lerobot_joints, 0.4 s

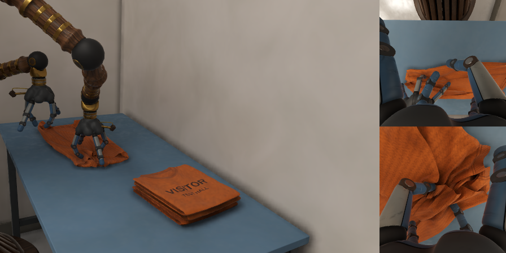R joints 53 57 -130 95 47 -61 -107, 495 -203 819, 0 1 -100, -99 12 0, 60, tips 0 -38 178, 138 0 164, 0 41 177, -139 0 164. L joints -89 -8 33 116 5 -109 4, 323 -70 957, 0 0 -100, -58 81 0, 30, tips 0 25 178, 146 0 158, 0 -25 179, -146 0 157. Torso joints 613. Base. Camera -290 -1683 1489, 66 69 -30, 74 -67 7
{"right_j1.pos": 53.0, "right_j2.pos": 57.1, "right_j3.pos": -129.7, "right_j4.pos": 95.5, "right_j5.pos": 47.5, "right_j6.pos": -60.8, "right_j7.pos": -107.1, "right_grip.pos": 31, "right_thumb_x.pos": 0.0, "right_thumb_y.pos": -38.5, "right_thumb_z.pos": 178.3, "right_index_x.pos": 138.3, "right_index_y.pos": 0.0, "right_index_z.pos": 163.7, "right_middle_x.pos": -0.2, "right_middle_y.pos": 41.2, "right_middle_z.pos": 177.1, "right_ring_x.pos": -138.6, "right_ring_y.pos": 0.0, "right_ring_z.pos": 163.9, "left_j1.pos": -89.3, "left_j2.pos": -8.3, "left_j3.pos": 33.4, "left_j4.pos": 116.2, "left_j5.pos": 4.9, "left_j6.pos": -109.0, "left_j7.pos": 3.5, "left_grip.pos": 15, "left_thumb_x.pos": 0.0, "left_thumb_y.pos": 24.9, "left_thumb_z.pos": 178.4, "left_index_x.pos": 146.1, "left_index_y.pos": 0.0, "left_index_z.pos": 157.5, "left_middle_x.pos": 0.1, "left_middle_y.pos": -24.9, "left_middle_z.pos": 178.8, "left_ring_x.pos": -145.8, "left_ring_y.pos": 0.0, "left_ring_z.pos": 157.5, "t1.pos": 613.4, "forward.pos": 0.0, "left.pos": 0.0, "turn_left.pos": 0.0}

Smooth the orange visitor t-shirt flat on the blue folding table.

{"right_j1.pos": 53.5, "right_j2.pos": 58.4, "right_j3.pos": -129.4, "right_j4.pos": 98.4, "right_j5.pos": 47.4, "right_j6.pos": -62.3, "right_j7.pos": -105.9, "right_grip.pos": 33, "right_thumb_x.pos": 0.0, "right_thumb_y.pos": -38.4, "right_thumb_z.pos": 177.9, "right_index_x.pos": 142.4, "right_index_y.pos": 0.0, "right_index_z.pos": 160.4, "right_middle_x.pos": -0.1, "right_middle_y.pos": 43.4, "right_middle_z.pos": 178.0, "right_ring_x.pos": -142.9, "right_ring_y.pos": 0.0, "right_ring_z.pos": 160.0, "left_j1.pos": -89.3, "left_j2.pos": -8.3, "left_j3.pos": 33.3, "left_j4.pos": 116.3, "left_j5.pos": 4.9, "left_j6.pos": -109.1, "left_j7.pos": 3.6, "left_grip.pos": 16, "left_thumb_x.pos": 0.0, "left_thumb_y.pos": 25.0, "left_thumb_z.pos": 178.4, "left_index_x.pos": 146.0, "left_index_y.pos": 0.0, "left_index_z.pos": 157.1, "left_middle_x.pos": 0.1, "left_middle_y.pos": -25.6, "left_middle_z.pos": 178.9, "left_ring_x.pos": -146.1, "left_ring_y.pos": 0.0, "left_ring_z.pos": 157.2, "t1.pos": 613.3, "forward.pos": 0.0, "left.pos": 0.0, "turn_left.pos": 0.0}
